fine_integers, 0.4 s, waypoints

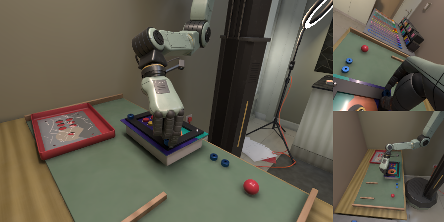R 397 452 893, -1 -1 -100, -7 100 -1, 5, tips 18 38 148, 21 73 150, 8 52 79, -13 50 70. Base. Camera 525 860 1166, -26 -87 -41, -96 27 3
39657,45153,89348,1048,-31330,89,540,1825,3841,14837,2099,7347,14998,817,5235,7934,-1335,4955,7050,0,0,0

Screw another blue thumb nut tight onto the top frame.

39676,45121,89393,-6412,-30746,31,0,2229,5048,14535,2280,6197,14704,817,5283,7661,-1335,5063,6775,23,-1,-2
